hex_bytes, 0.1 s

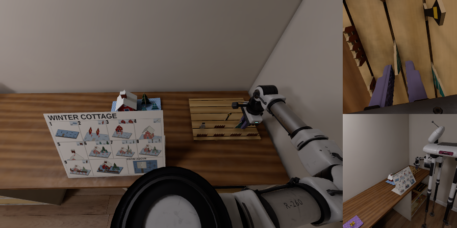R 368 626 407, -1 100 0, -2 0 100, 18. Base. Head 0 53. Camera 668, 0 80 61, 100 0 0

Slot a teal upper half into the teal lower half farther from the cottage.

80080280D800800800D59800800800800800
